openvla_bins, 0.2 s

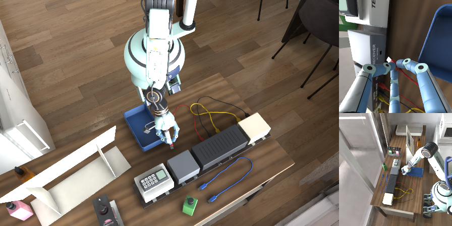R 3 122 1223, 23 81 54, -8 -53 84, 7, tips 0 -9 143, 12 4 145, -13 4 145. Base. Camera 1190, 0 -51 -86

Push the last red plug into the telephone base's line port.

105 145 119 102 102 89 0 128 128 128 128 128 128 128 128 128 128 128 128
